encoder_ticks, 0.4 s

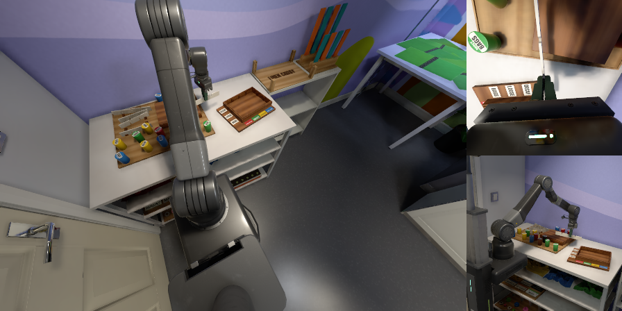R joints 15 56 63 2 62 -118, 640 -217 111, -1 4 -100, 98 21 0, 3. Torso joints 534. Base. Camera -107 -31 720, 46 -23 -86, -44 -90 0
2221,2686,2763,2072,2752,705,3,534,0,0,2048

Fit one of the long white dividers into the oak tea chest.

2327,2724,2684,2069,2798,601,0,534,0,0,2048
